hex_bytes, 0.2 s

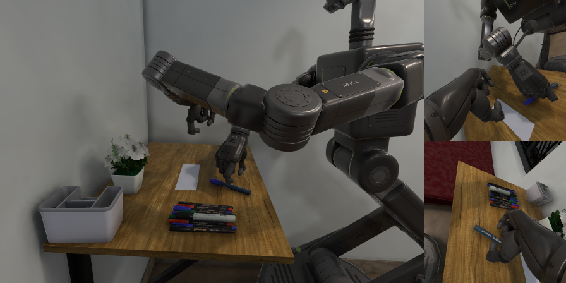R 80 304 654, 7 99 10, -54 12 -83, 22, tips 16 21 106, 17 73 107, 6 44 74, -10 40 66, -21 39 60. L -22 160 686, 11 97 23, -58 25 -78, 24, tips 16 -20 106, 17 -74 108, 6 -44 75, -10 -40 66, -22 -39 59. Camera 1087, 1 27 96, 100 -3 0

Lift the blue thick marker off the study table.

8088228CC800800800D8880E83F8018127BC802800800800800800800800800800800800800800800800BE8800800800800800800800800800800800800800800800
